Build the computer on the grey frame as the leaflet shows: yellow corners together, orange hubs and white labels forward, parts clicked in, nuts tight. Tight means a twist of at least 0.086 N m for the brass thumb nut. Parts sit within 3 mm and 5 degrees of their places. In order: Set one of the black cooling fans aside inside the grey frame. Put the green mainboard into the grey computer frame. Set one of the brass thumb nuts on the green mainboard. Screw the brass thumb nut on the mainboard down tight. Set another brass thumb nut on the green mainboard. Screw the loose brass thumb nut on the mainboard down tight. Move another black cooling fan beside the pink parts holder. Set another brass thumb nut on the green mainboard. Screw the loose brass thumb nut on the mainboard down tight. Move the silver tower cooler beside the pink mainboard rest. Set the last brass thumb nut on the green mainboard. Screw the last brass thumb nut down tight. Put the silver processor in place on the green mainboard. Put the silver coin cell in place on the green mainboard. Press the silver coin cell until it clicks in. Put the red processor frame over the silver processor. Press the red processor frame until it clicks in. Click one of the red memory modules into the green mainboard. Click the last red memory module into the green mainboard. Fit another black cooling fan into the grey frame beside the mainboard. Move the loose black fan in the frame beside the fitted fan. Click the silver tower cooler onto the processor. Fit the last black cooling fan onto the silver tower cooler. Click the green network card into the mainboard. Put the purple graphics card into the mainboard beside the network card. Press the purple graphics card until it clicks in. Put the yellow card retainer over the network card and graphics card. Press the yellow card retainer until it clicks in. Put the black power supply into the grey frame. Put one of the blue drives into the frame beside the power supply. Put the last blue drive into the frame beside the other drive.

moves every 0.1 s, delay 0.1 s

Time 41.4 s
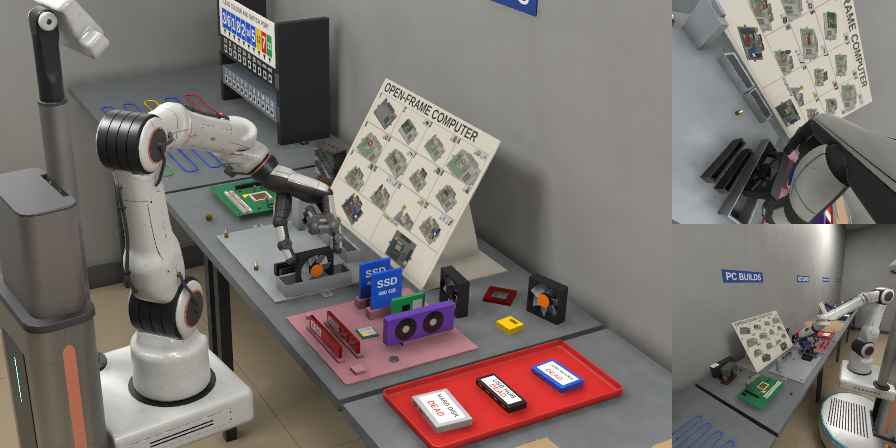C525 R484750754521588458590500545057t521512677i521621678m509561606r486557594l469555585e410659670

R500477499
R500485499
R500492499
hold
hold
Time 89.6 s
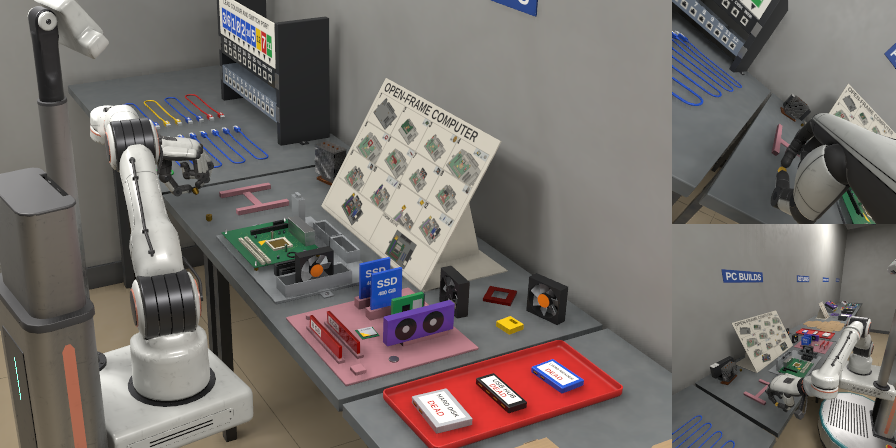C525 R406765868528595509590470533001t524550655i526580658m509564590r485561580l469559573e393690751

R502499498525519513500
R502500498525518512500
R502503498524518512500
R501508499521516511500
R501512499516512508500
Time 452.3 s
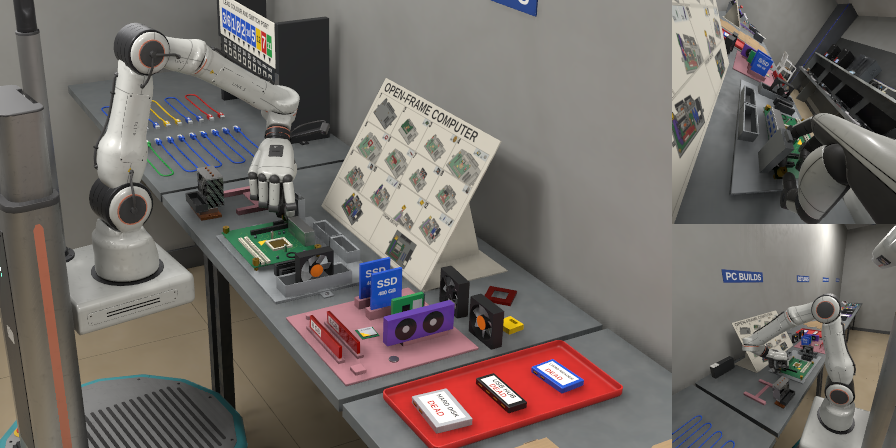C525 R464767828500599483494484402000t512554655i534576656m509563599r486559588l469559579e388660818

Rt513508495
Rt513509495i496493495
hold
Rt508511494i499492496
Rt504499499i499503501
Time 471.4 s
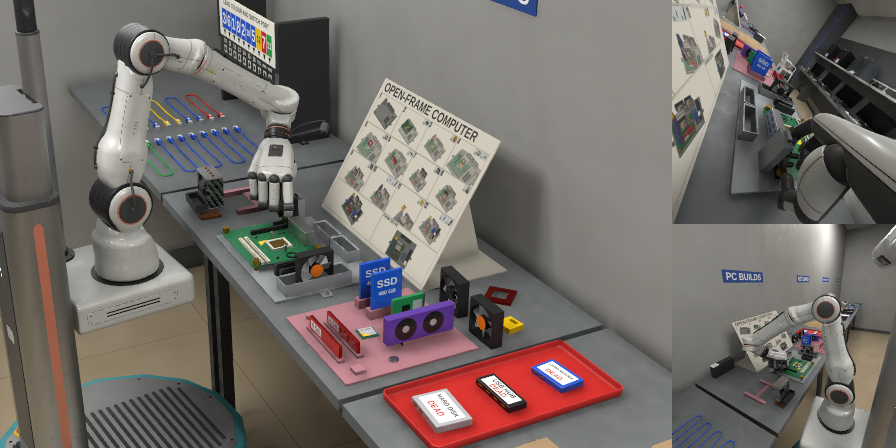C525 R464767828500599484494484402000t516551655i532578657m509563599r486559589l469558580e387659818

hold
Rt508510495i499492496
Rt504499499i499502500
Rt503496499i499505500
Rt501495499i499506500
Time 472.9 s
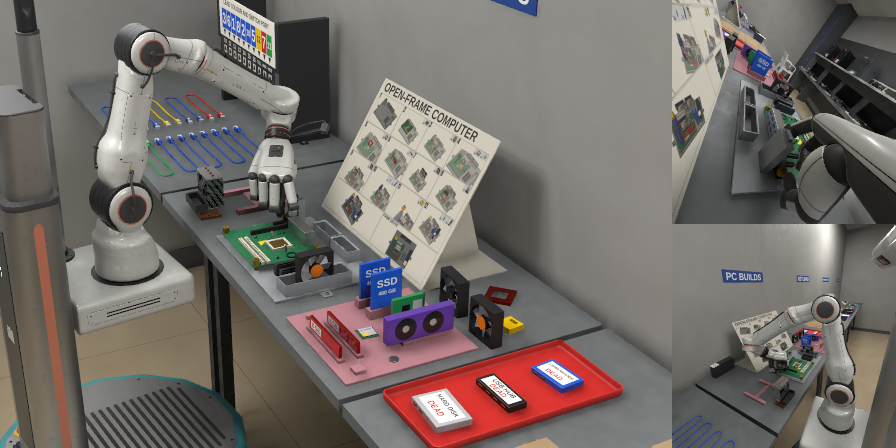C525 R464767828500599483494483402000t512554654i536575655m509563599r486559589l469558580e388660818

Rt510506497i495494496
Rt511507496i495494495
Rt511508495i495493494
Rt511508495i496493494
Rt510509495i497492495
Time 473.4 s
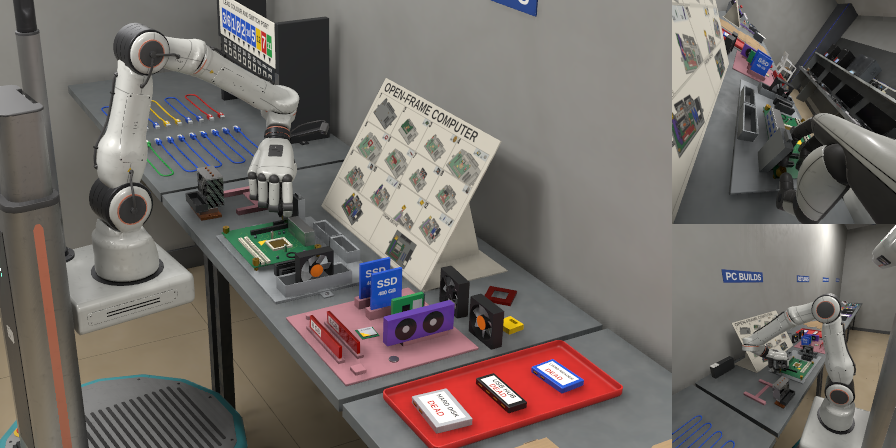C525 R463767828500599484494484402000t518551655i531579656m509563599r486559589l469558580e387659818

Ri498492495
Rt507510496i499492496
Rt503497500i498504500
Rt503495499i499506500
Rt500495499i500506500
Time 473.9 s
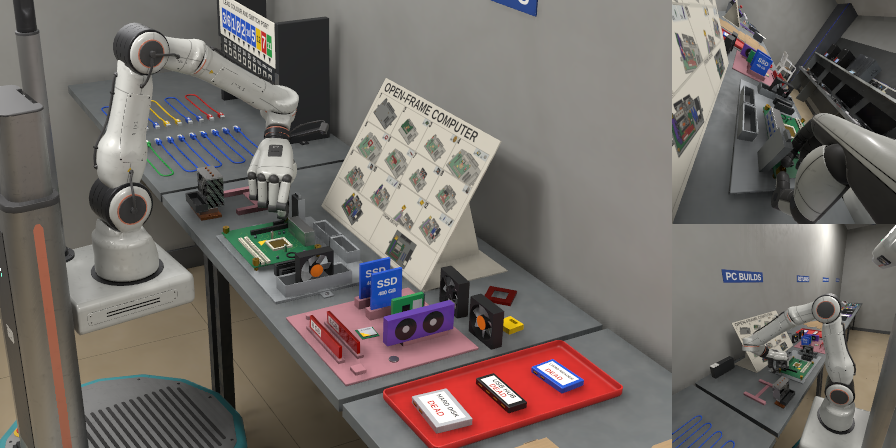C525 R463767828500599484494484402001t524549655i526579655m509563599r486559589l469558580e387659818

Rt494498500i505502500
Rt488502500i510498500
Rt487506500i512494500
Rt491507500i507494500
Rt499508499i501493499
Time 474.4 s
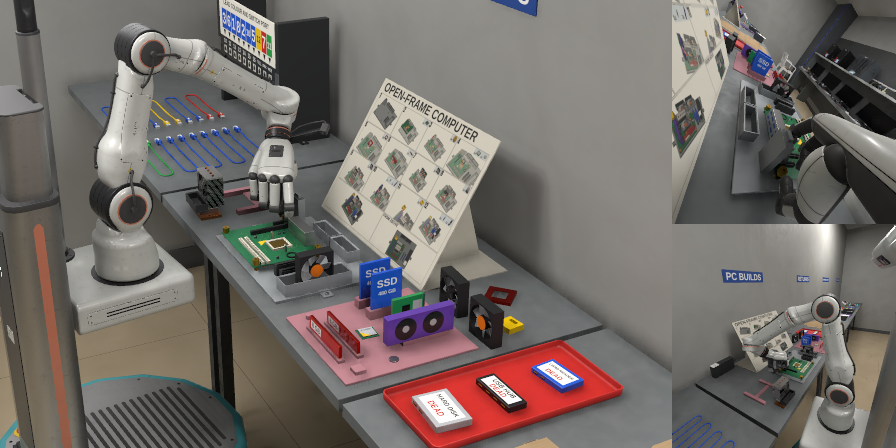C525 R464767828500599483494483402004t514547654i536582655m509563599r486559589l469558580e388660818

Rt506510498i496491497
Rt509511497i494489496
Rt509507499i495493497
Rt509506498
Rt510506497i495494496
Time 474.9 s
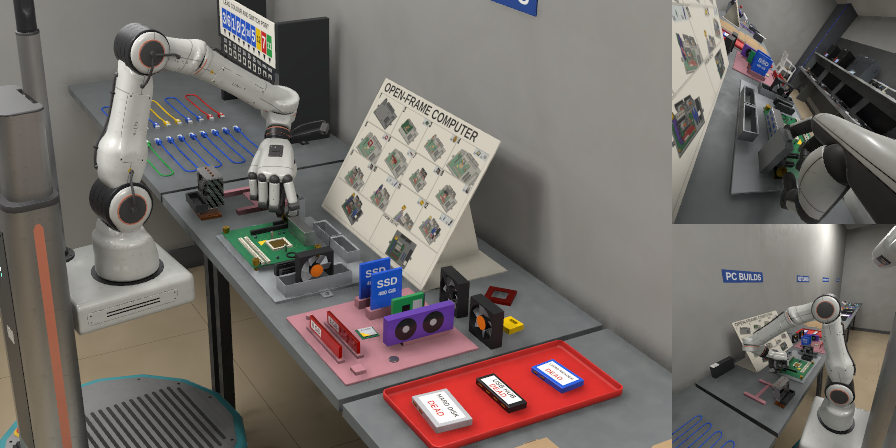C525 R464767828500599483494484402000t512554655i536575655m509563599r486559589l469558580e388660818

Rt511506496i495494495
Rt512507496i495494495
Rt512508495i495493495
Rt511509495i495492495
Rt510510495i497492495
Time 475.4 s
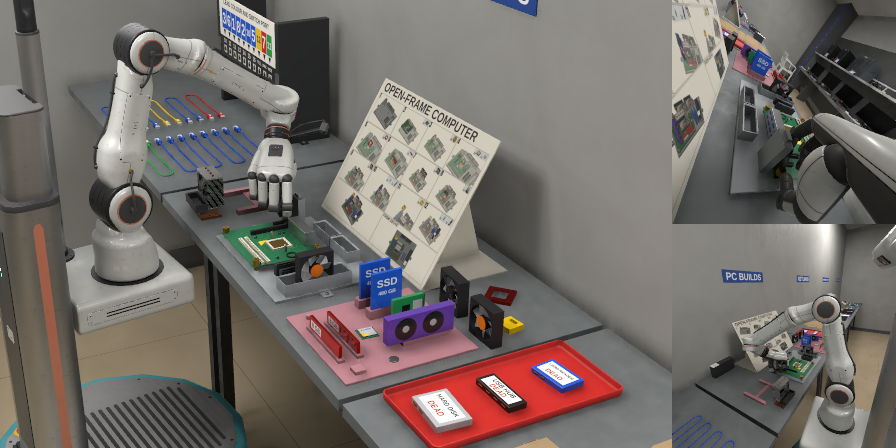C525 R463767828500599484494484402000t518550655i531579656m509563599r486559589l469558580e387659818

hold
Rt504498500i500502500
Rt503495500i499505500
Ri499506500
Rt496497500i502504500
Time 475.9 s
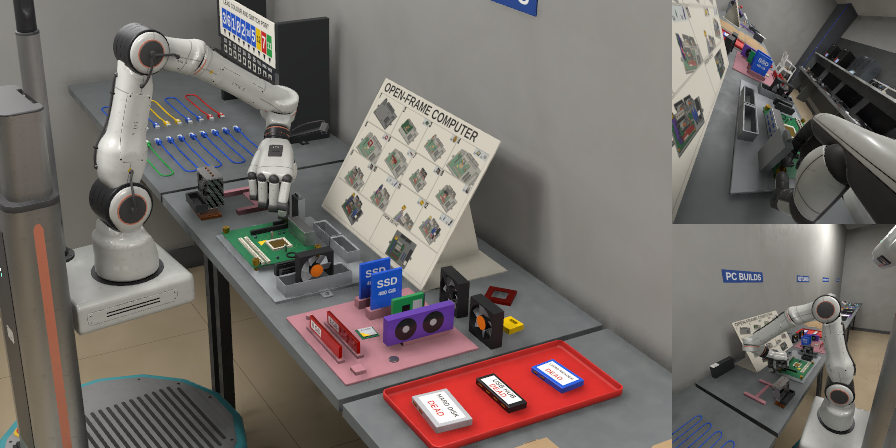C525 R464767828500599483494484402003t525547655i526581656m509563599r486559589l469558580e387660818

Rt490501500i508500500
Rt486504500i512495500
Rt488506499i510494500
Rt496507499i504493499
Rt503509498i497492497
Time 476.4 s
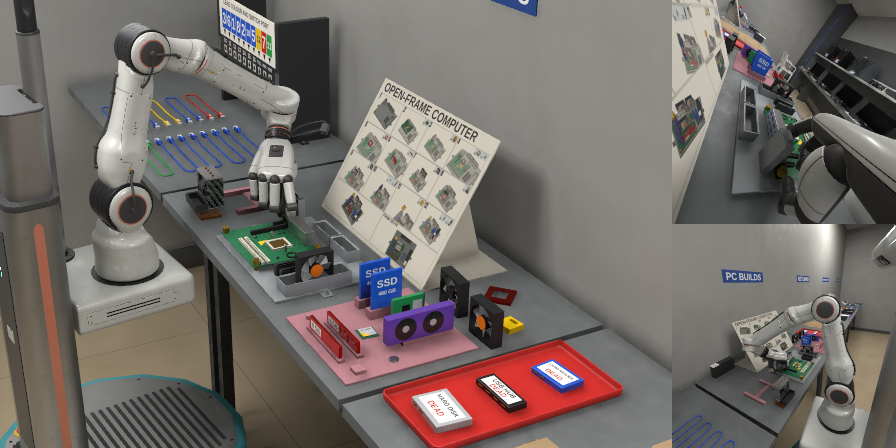C525 R464767828500599483494483402002t511549655i538581656m509563599r486559589l469558580e388660818

Rt508511498i493490496
Rt509507498
hold
Rt509506497
Rt510507496i496493495
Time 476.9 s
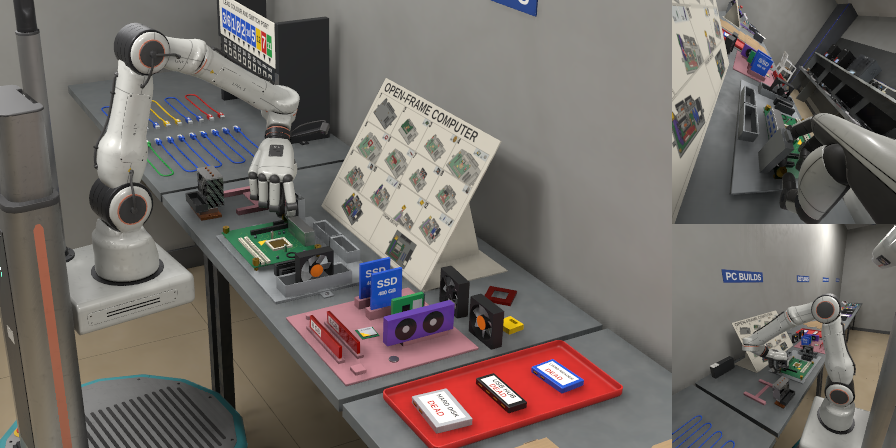C525 R464767828500599483494484402000t513553655i535576656m509563599r486559589l469558580e388660818

Rt511507496i495493495
Rt511507496i494493495
Rt511508495i495493495
Rt510510495
Rt509511495
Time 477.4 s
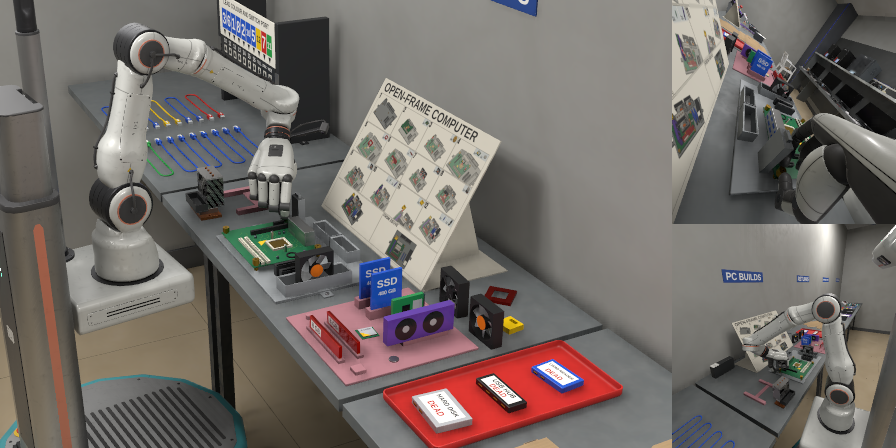C525 R463767828500599484494484402000t519549655i528579656m509563599r486559589l469558580e387659818

Rt504500499i499502500
Rt503497499i499504500
Rt502495499i499506500
Rt499496500i501505500
Rt492499500i506501500
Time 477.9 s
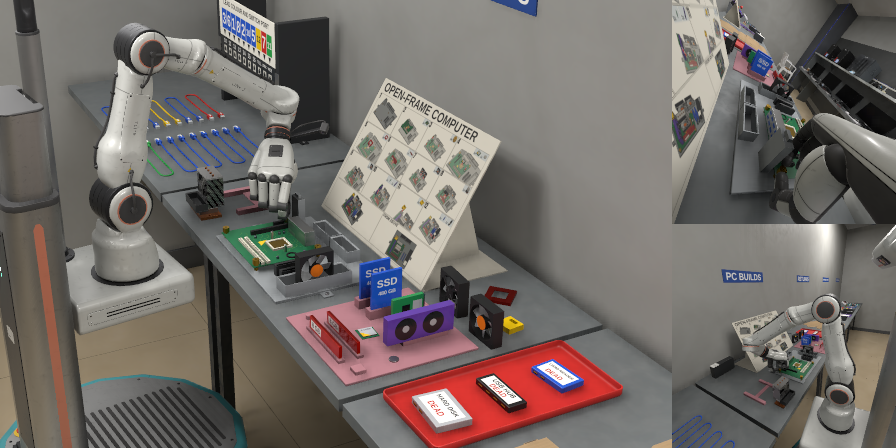C525 R464767828500599483494483402005t526546654i526583655m509563599r486559589l469558580e388660818

Rt487503500i511497500
Rt487506500i511494500
Rt492507500i506494500
Rt500508499i499492499
Rt507510498i495490497
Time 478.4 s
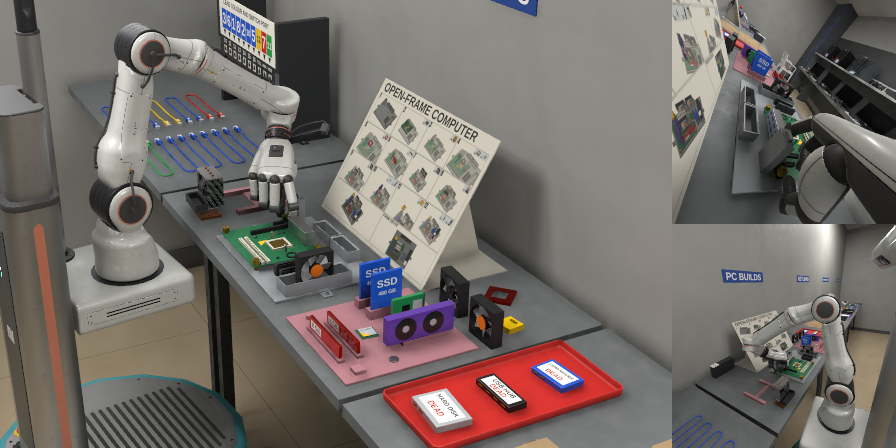C525 R464767828500599483494483402000t510550655i539579655m509563599r486559589l469558580e388660818

Rt509510497i494490496
Rt509506498
Ri495494495
Rt510506497i495494495
Rt510507496i494494495
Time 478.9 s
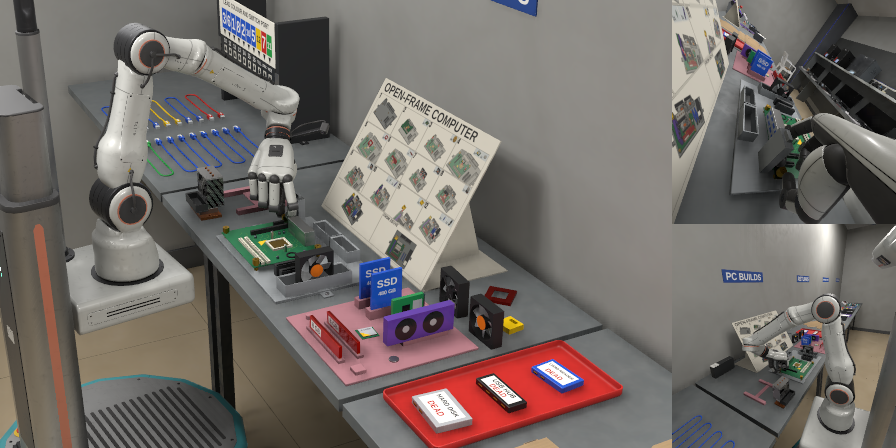C525 R464767828500599483494483402000t513553655i536576656m509563599r486559589l469558580e387660818

Rt511507496
Rt510508495i495492494
Rt510509495
Rt509510495i498492495
hold
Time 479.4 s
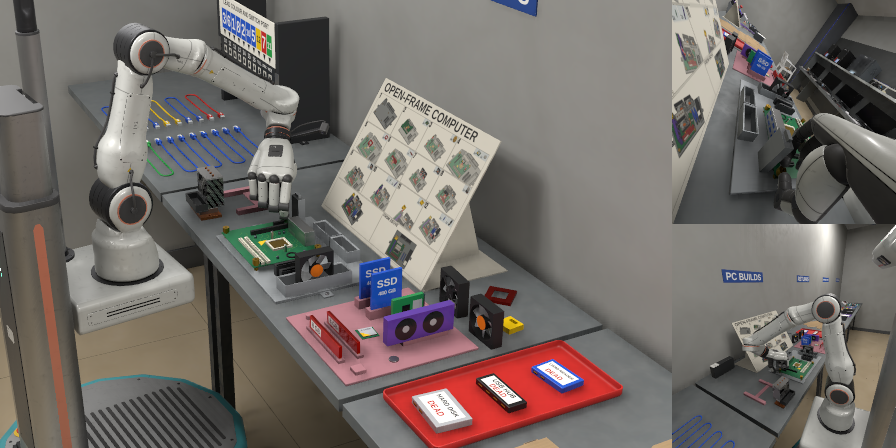C525 R463767828500599484494484402000t521549655i527579656m509563599r486559589l469558580e387659818

Rt503498499i499503500
Rt502495499i499506500
hold
Rt496497500i504503500
Rt489502500i509499500
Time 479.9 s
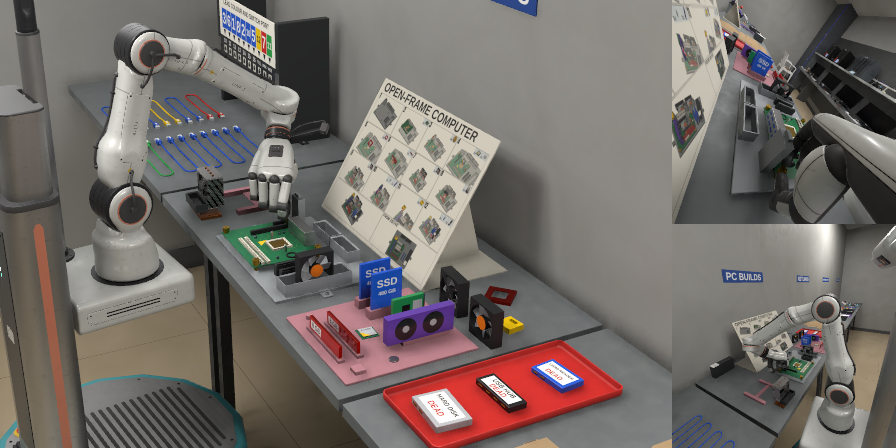C525 R464767828500599483494483402007t525545654i525584655m509563599r486559589l469558580e388660818

Rt486505500i512495500
Rt490507500i509494500
Rt497507500i503493499
Rt504509498i496491497
Rt508511497i493489495
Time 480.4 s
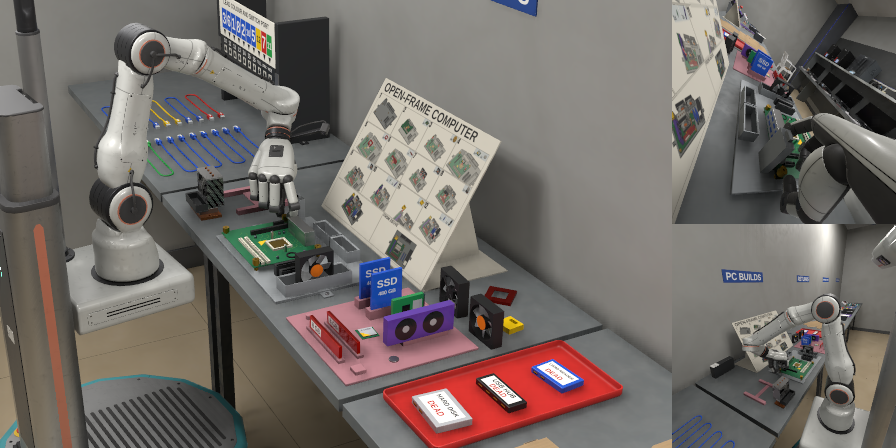C525 R464767828500599483494483402000t511551654i539578655m509563599r486559589l469558580e388660818

Rt509507498
Ri496494497
Rt510506497i495494496
Rt511506496
Rt511507496i495493495
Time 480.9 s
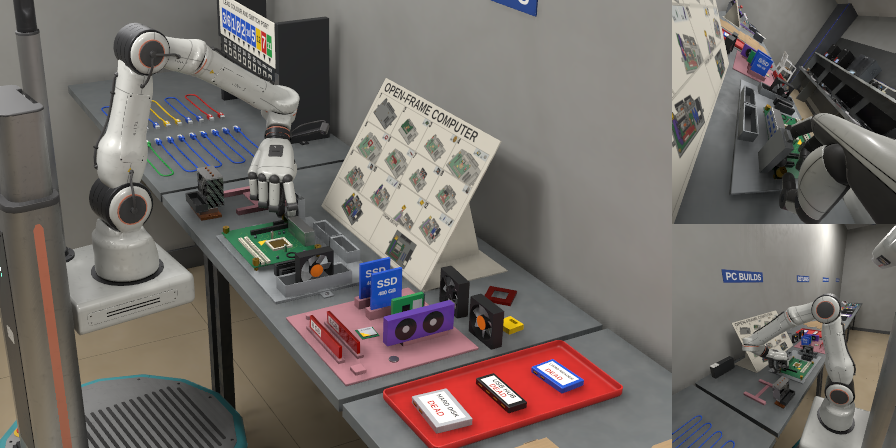C525 R464767828500599483494484402000t513553655i535576656m509563599r486559589l469558580e387659818

Rt511508496i495493495
Rt510509495
Rt509510495i497492495
Rt508510495
Rt504499500i498502500
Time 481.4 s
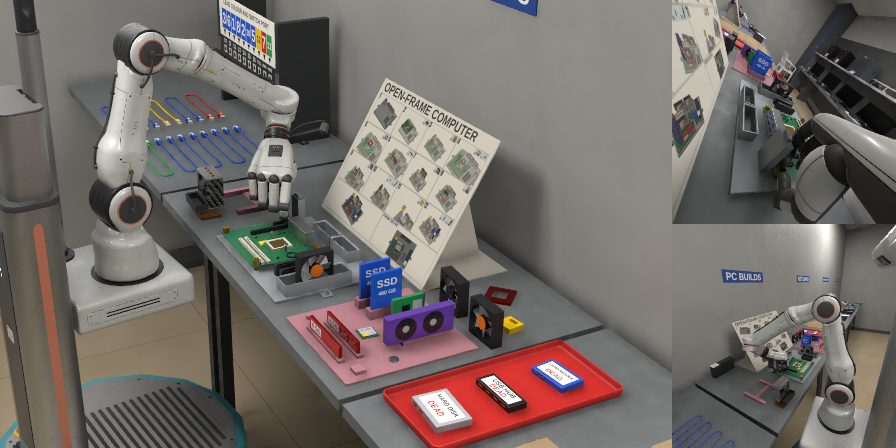C525 R463767828500599484494484402000t521550655i528579656m509563599r486559589l469558580e387659818

Rt503496499i499505500
Rt502495499i499506500
Rt498496500i502504500
Rt491500500i507500500
Rt487504500i512496500
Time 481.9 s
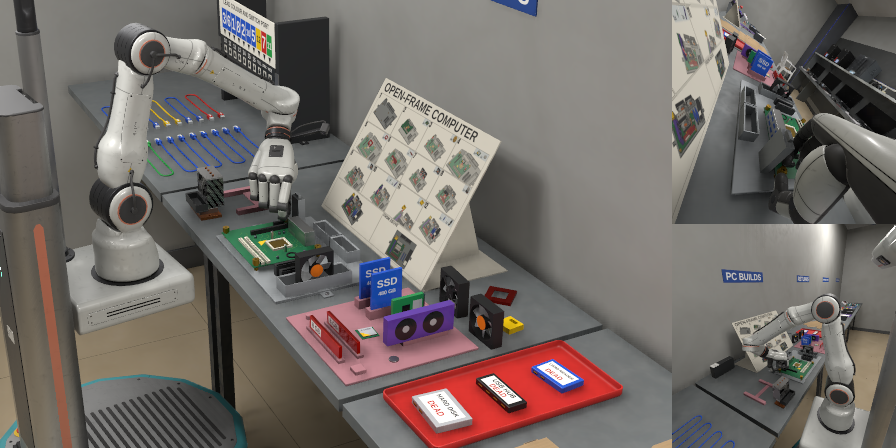C525 R464767828500599483494483402008t525545654i526585656m509563599r486559589l469558580e388660818

Rt487507500i510494500
Rt494507500i505494500
Rt502508499i499492498
Rt507510497i494490496
Rt508510497i493490495
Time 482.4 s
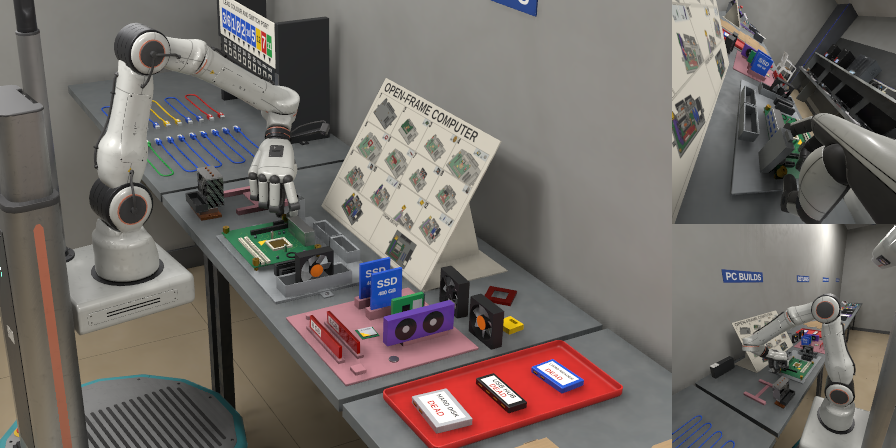C525 R464767828500599483494483402000t511553654i538577655m509563599r486559589l469558580e388660818

Rt509507498i495494497
hold
Rt511506496i496494495
Rt511507496i495494495
Rt511507495
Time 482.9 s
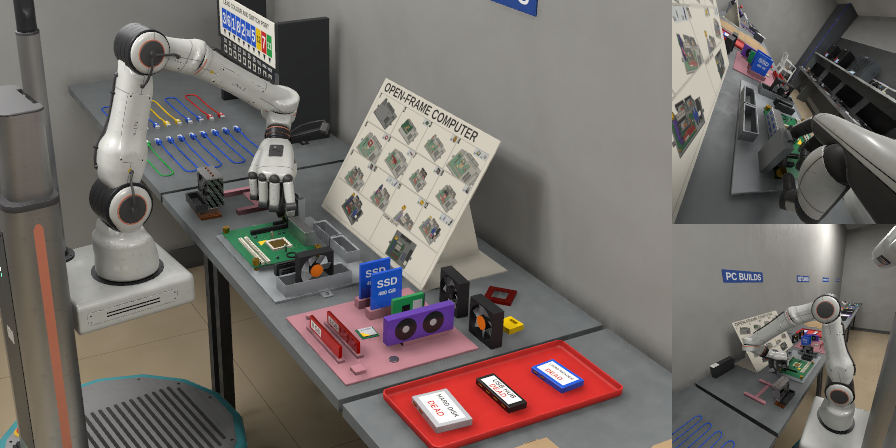C525 R464767828500599484494484402000t514552655i534577656m509563599r486559589l469558580e387659818

Rt511509495i496493495
Rt510510495i497492495
hold
Rt506511495
Rt502497499i499504500
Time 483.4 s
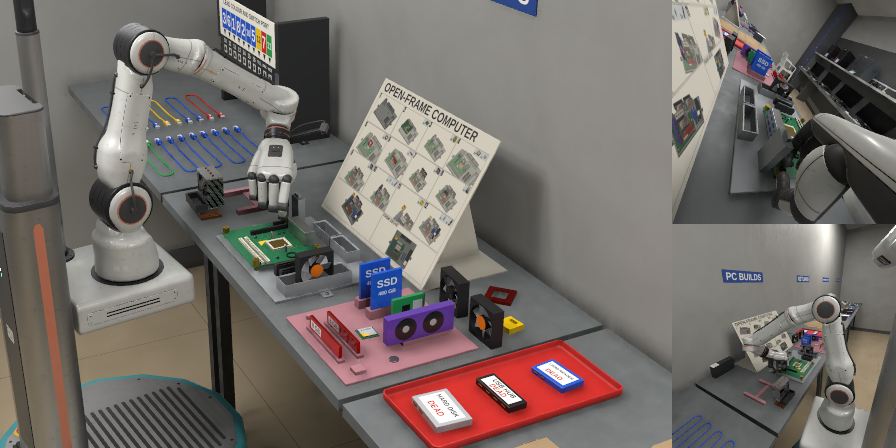C525 R463767828500599484494484402000t523549655i526579656m509563599r486559589l469558580e387659818

Rt502495499i499506500
Rt500495499i500506500
Rt494498500i505503500
Rt488502500i510498500
Rt487506500i512494500
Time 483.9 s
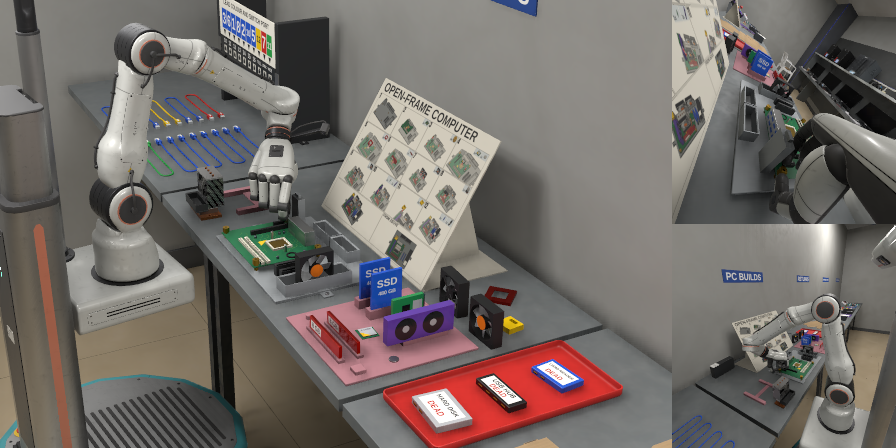C525 R464767828500599483494483402008t523545654i527585655m509563599r486559589l469558580e388660818

Rt491507500i507494500
Rt499508500i501493499
Rt506509498i496491497
Rt509510497i494489496
Rt508506498i495493497
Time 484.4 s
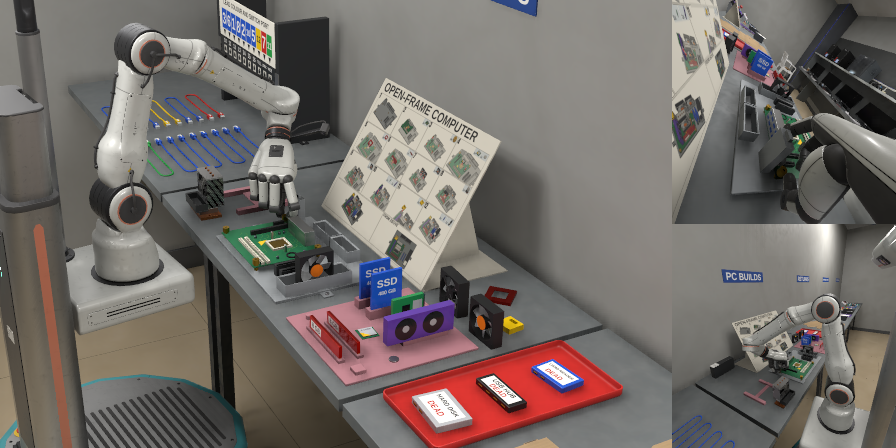C525 R464767828500599483494483402000t512554654i537575654m509563599r486559589l469558580e388660819

Rt509506497
Rt510506497i495494496
Rt510507496i495494495
Rt511507496i495494495
Rt511508495i496493494
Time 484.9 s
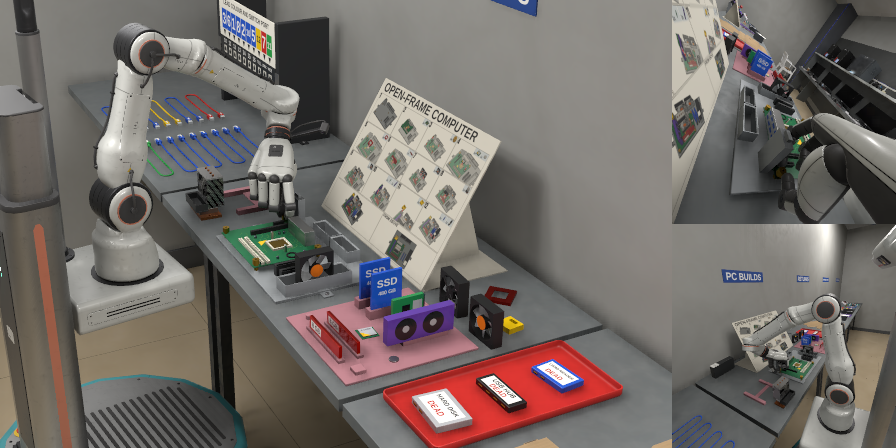C525 R464767828500599484494484402000t515552655i534577656m509563599r486559589l469558580e387659818

Rt510509495i496493495
Rt509510495
hold
Rt504498499i499502500
Rt503495499i499505500
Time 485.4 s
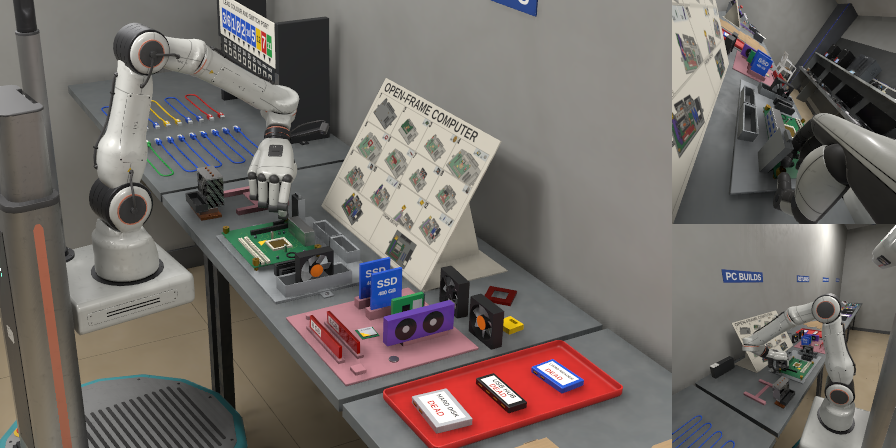C525 R463767828500599484494484402000t521549655i527579655m509563599r486559589l469558580e387659818

Ri500506500
Rt497497500i503504500
Rt491501500i508500500
Rt488505500i511496500
Rt489506500i509494500
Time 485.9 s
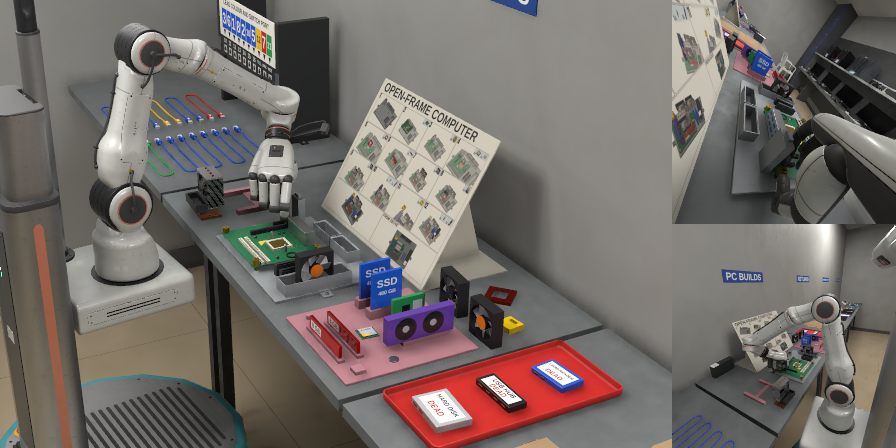C525 R464767828500599483494483402007t520545654i530584655m509563599r486559589l469558580e388660819

Rt496507500i503494500
Rt503509499i497492498
Rt508511497i494490496
Rt509507498
Rt509506498
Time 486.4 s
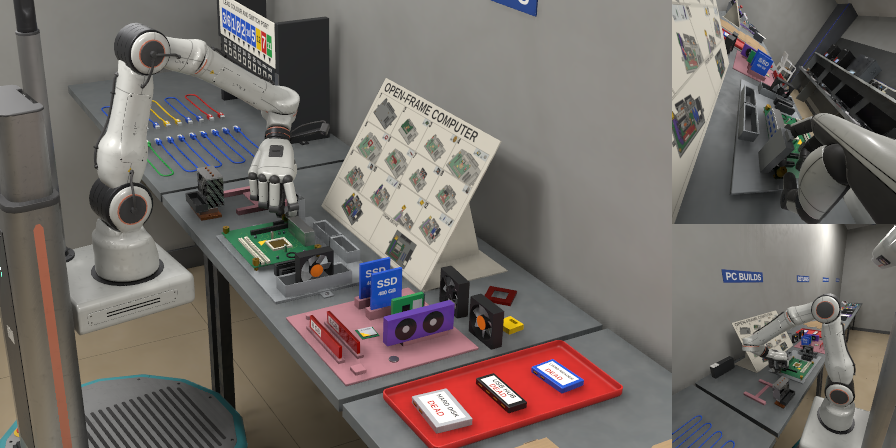C525 R464767828500599483494483402000t512554654i536575655m509563599r486559589l469558580e388660819

hold
Rt509506497i496493496
hold
Rt510506497
Ri496494496
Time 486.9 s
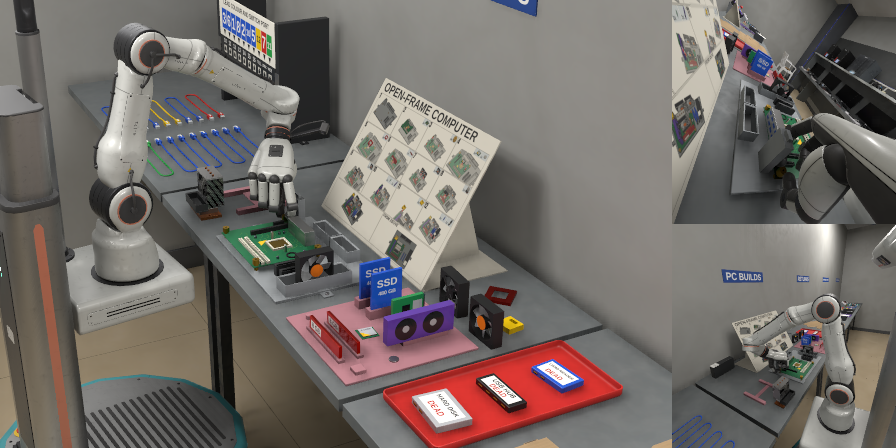C525 R464767828500599483494483402000t512554655i536576655m509563599r486559589l469558580e387660818

hold
hold
Rt503498500i500501500
Rt501496500i501503500
Rt500495500i503505500
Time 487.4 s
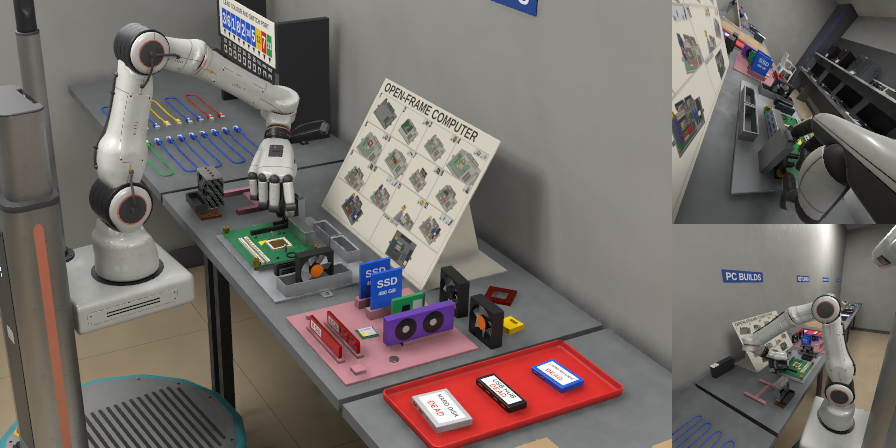C525 R464767828500599483494483402000t512553655i534577656m509563599r486559589l469558580e387660818

hold
Rt498499500i503501500
Rt497502500i503498500
Rt497503500
Rt499503500i500497500
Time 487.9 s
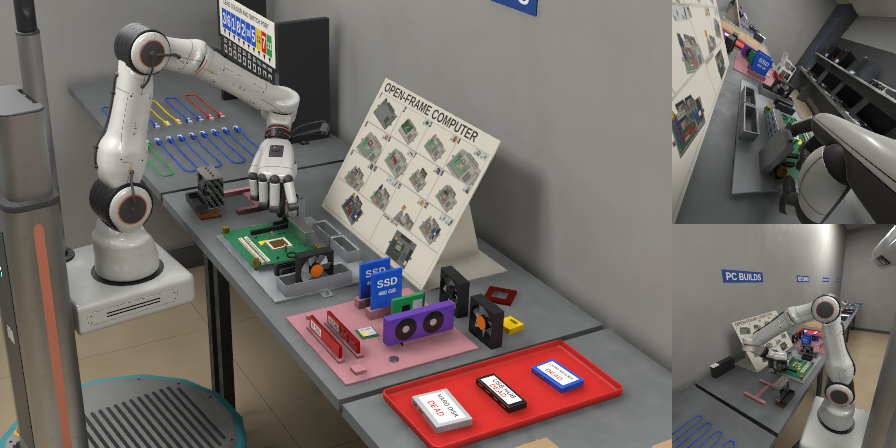C525 R464767828500599483494483402001t511549655i539580656m509563599r486559589l469558580e388660819

Rt503506498i497494498
Rt507509497i494490496
Rt508510497i493490496
Rt508506498i495494497
Rt509506498
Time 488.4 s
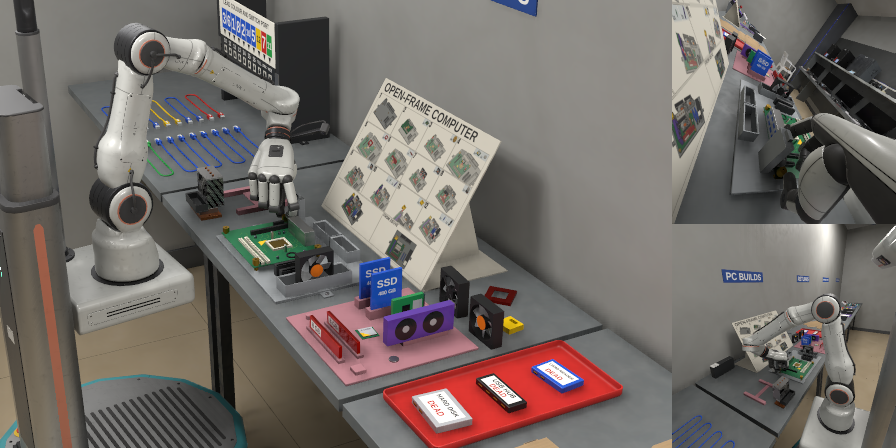C525 R464767828500599483494483402000t512554654i536575655m509563599r486559589l469558580e388660818

hold
hold
hold
Rt510506497i497494496
hold
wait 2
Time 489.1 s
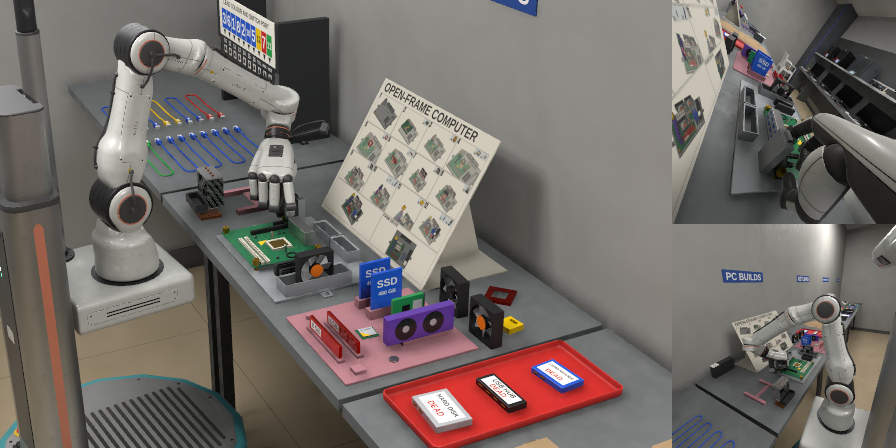C525 R464767828500599483494483402000t512554655i534576656m509563599r486559589l469558580e387660818

Rt506506497i498494496
Rt502500499i501500499
Rt499496500i503504500
Rt500495500i503505500
Rt503494500i499506500
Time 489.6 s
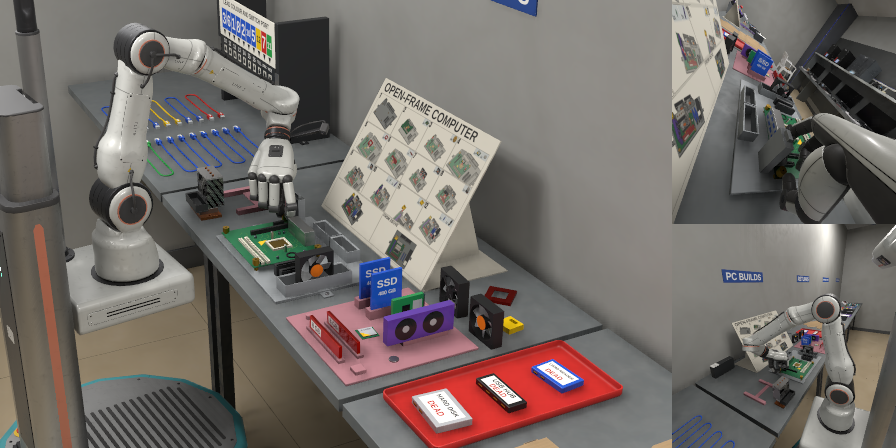C525 R464767828500599483494483402000t512552654i536579655m509563599r486559589l469558580e387660818

Rt507494500i493505500
Rt510495500i491504500
Rt499500500i501500500
Rt501501500i500501501m500499503r500500501l500500501
Rt504501500i495503501m500499506r500498504l500499502
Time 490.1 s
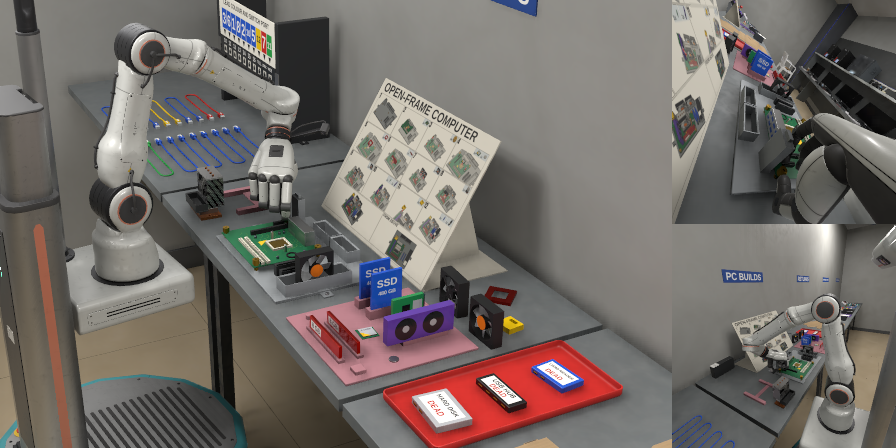C525 R464767828500599483494483402007t518545654i532584655m509563599r486559589l469558580e388660819

Ri493503501m500499506r500498504l500500502
Rt504506500i496496500r499499503l501498504
Ri499496500
Rt501501500i500495500
Ri500495500
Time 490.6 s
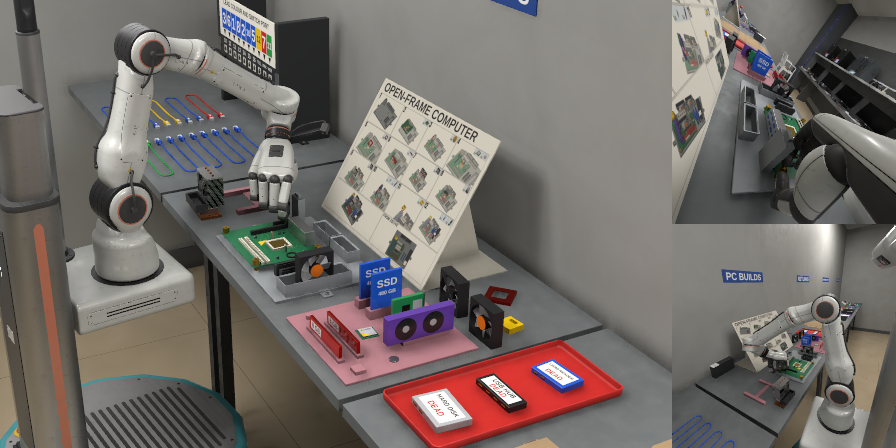C525 R464767828500599483494483402002t524549655i525584656m509562605r486557593l470556584e388660819

hold
Ri500499500
Rt501505498i501497498m500500498r500501499l500500499
Rt501508497i501494497m500499495r500500496l501500496
Rt501509496i501493496
Rm500500495r500500496l501501496
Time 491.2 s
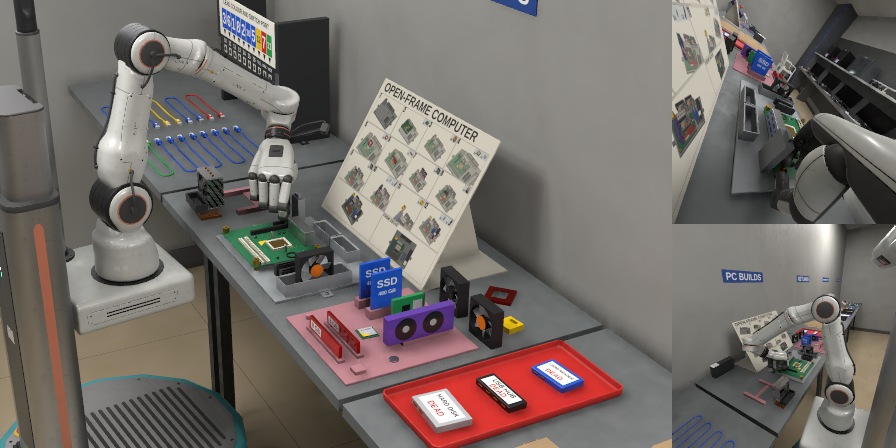C525 R464767828500599483494483402001t524548654i526580656m509561602r486557591l470556582e388660818

Rt501508497i501495497m500500495r500500496l501501496
Rt500505498i500497499r500501496
Rm500500496r500501496l500501497
Rm500500496r500501496l500501497
Rm500500496r500501496l500501497
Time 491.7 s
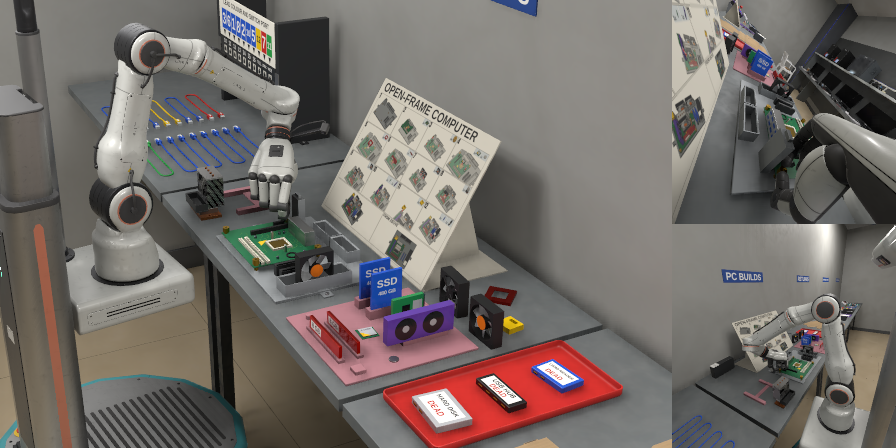C525 R464767828500599483494483402001t524549654i526580656m509561595r486557585l470558577e388660819

Rm500501497l500501497
Rm500502498r499502498
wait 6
Rt501506497i501494497m500500501r500500501l500500501
Rt500497500i500503500m500500503r500499503l500499502
Rt499495500i501505500m500500504r500499504l501499503
Rt495496500i505504500m500500504l501499503
